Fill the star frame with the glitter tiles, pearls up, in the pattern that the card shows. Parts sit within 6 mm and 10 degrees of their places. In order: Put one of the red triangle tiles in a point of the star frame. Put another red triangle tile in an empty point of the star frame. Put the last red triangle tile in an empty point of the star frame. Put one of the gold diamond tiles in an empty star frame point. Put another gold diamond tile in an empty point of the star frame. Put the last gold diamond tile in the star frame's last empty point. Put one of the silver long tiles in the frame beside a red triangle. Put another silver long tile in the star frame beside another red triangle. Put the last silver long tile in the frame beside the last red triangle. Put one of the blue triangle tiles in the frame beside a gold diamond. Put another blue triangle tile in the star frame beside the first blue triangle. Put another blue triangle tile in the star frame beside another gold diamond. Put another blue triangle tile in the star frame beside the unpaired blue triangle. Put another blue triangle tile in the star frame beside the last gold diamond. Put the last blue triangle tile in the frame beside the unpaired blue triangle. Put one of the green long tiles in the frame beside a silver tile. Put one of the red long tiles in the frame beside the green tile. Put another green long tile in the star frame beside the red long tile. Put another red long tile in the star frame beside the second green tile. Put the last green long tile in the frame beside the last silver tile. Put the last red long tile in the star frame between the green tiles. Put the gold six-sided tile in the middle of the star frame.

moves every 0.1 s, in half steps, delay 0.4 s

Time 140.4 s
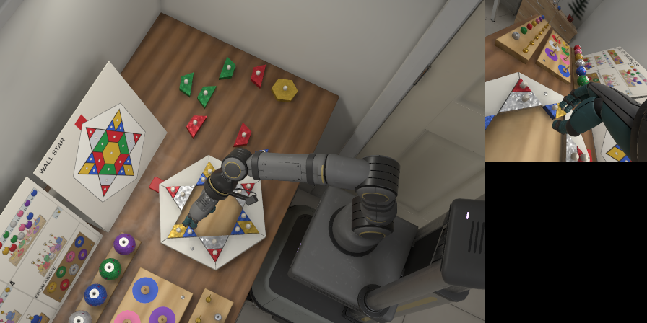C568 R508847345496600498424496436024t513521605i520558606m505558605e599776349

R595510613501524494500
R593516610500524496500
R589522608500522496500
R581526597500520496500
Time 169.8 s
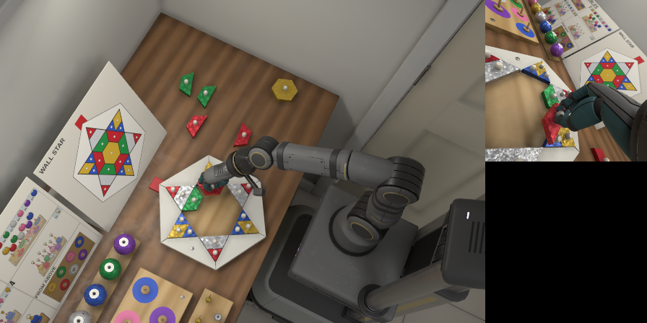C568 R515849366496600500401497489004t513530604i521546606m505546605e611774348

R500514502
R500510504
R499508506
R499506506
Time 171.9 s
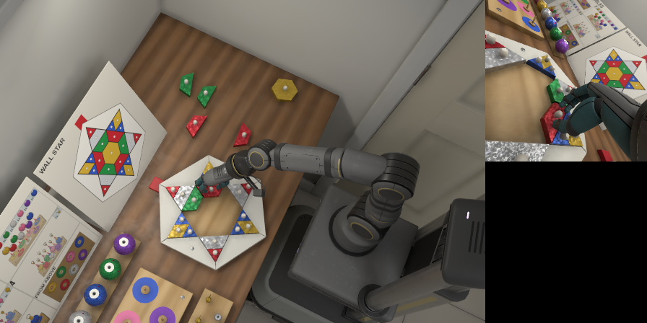C568 R515855367495600501401496486024t513521604i520559605m506558605e609775349

R472486615498538498500
R467490637500544498500
R463494651500550498500
R463496655500552498500
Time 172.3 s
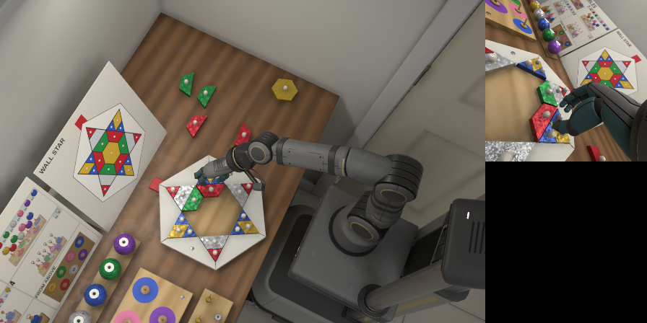C568 R514849371495600501401495491025t513521605i520558605m506558605e610774349

R462502657500552500500
R462508657500552500500e432546564
R462516657500552500500
R465520653500552500500
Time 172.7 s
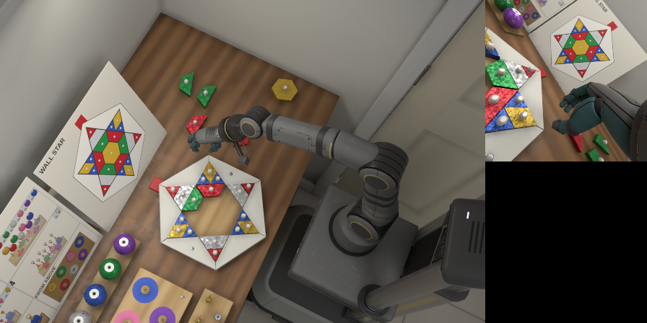C568 R508846394497600501402497517025t513521605i520558605m506558605e602777357

R467526635500546500500
R472528611500538500500
R480526580500526500500
R488520549502516500500
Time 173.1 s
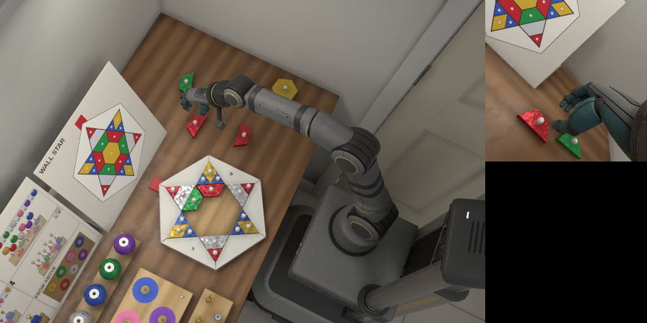C568 R501848423499600501412499548025t513521605i520558605m506558605e589785368

R493512523
R497504508
hold
hold
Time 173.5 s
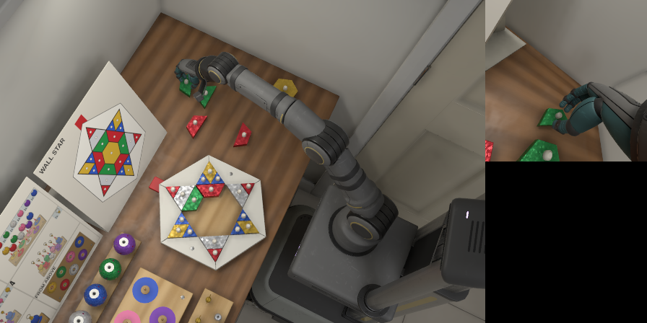C568 R496852444500600499427500569025t513521605i520558605m506558605e577799378

hold
R500512500500502502500t500506500i500496500m500495500
R502524502498504500500
R502526502i500496500m500495500
R502520500t500505500i500496500m500495500
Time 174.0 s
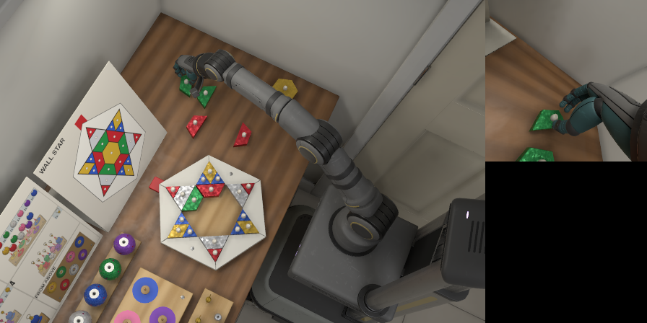C568 R495854447500600501429500571025t513521605i520558605m506558605e575802379

R502512500t500505500i500496500m500495500
Rt500505500i500496500m500495500
R500500500t500505500i500495500m500495500
Rt500501500i500495500m500495500
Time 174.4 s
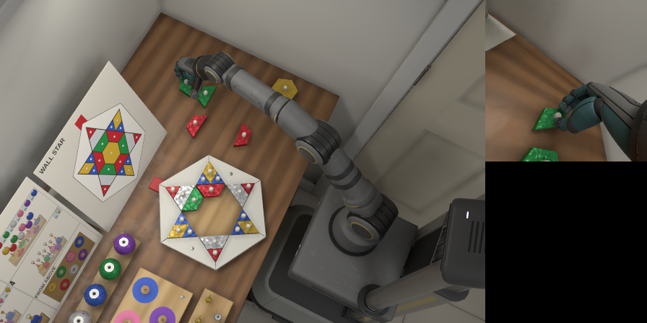C568 R495857447500600500431500572015t513526605i520554605m506553605e575802379

Rt500504498i499499499m500499499
Rt501509497i499498499m499498498
Rt501514495i499497498m499497497
Rt501511496
